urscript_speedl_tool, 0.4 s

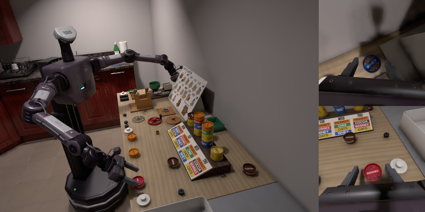R -154 677 663, 76 64 8, 10 0 -99, 71. L 146 667 1684, 48 87 -14, -29 0 -96, 71. Base. Camera 735, -3 45 89, 100 7 0

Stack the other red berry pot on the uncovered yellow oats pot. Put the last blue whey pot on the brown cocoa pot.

speedl(in_tool([-0.047, 0.002, 0.040, 0.00, 0.00, 0.00]), a=5) # right
rq_move(90) # right
speedl(in_tool([-0.026, 0.002, 0.048, 0.00, 0.00, 0.00]), a=5) # left
rq_move(90) # left
set_base([0.000, 0.000, 0.000])
